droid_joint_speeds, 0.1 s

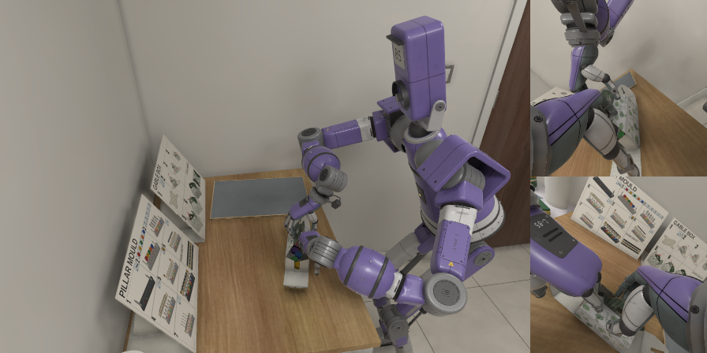R joints 102 17 -85 113 43 -101 98, 459 39 124, -8 1 -100, 99 -14 -8, 46, tips 15 17 124, 21 79 126, 4 78 125, -12 76 122. L joints 61 50 -39 105 99 -66 -55, 447 116 95, 2 -26 -97, -7 96 -26, 67, tips 15 12 123, 15 -97 126, 6 -43 74, -10 -40 66. Torso joints 408. Base. Camera 683 949 948, -10 -84 -54, -99 13 -3

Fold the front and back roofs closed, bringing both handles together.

[-0.03, -0.02, -0.27, 0.23, -0.58, -0.11, 0.25, 0.63, 0.000, 0.014, -0.005, 0.000, -0.010, 0.001, 0.000, -0.013, -0.002, 0.000, 0.000, 0.000, 0.00, 0.00, 0.00, 0.00, 0.00, 0.00, 0.00, 0.29, 0.000, 0.000, 0.000, 0.000, 0.000, 0.000, 0.000, 0.000, 0.000, 0.000, 0.000, 0.000, 0.000, 0.000, 0.000, 0.00]
